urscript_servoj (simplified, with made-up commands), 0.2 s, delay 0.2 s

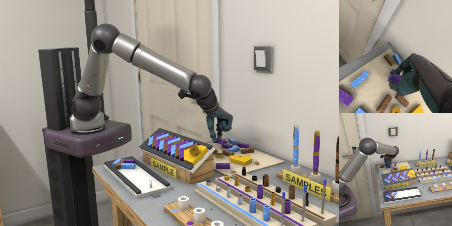R joints 15 42 38 85 15 49 -83, 549 207 912, 0 0 -100, 4 100 0, 3, tips 15 33 124, 16 58 125, 6 44 68, -9 40 60, -21 40 54. Torso joints 610. Base. Camera 1246 -856 1295, -64 74 -22, 76 65 -4
servoj([0.2560, 0.7376, 0.6630, 1.4907, 0.2552, 0.8575, -1.4528])
rq_move(247)
set_thumb([0.015, 0.033, 0.124])
set_index([0.016, 0.058, 0.125])
set_middle([0.006, 0.044, 0.068])
set_ring([-0.009, 0.040, 0.060])
set_little([-0.021, 0.040, 0.054])
set_torso([0.610])
set_base([0.000, 0.000, 0.0000])

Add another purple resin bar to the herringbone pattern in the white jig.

servoj([0.4674, 0.5009, 0.6852, 1.6559, 0.3768, 0.8582, -1.4002])
rq_move(255)
set_thumb([0.016, 0.045, 0.120])
set_index([0.018, 0.046, 0.121])
set_middle([0.006, 0.044, 0.064])
set_ring([-0.010, 0.041, 0.057])
set_little([-0.021, 0.041, 0.052])
set_base([0.000, 0.000, 0.0001])
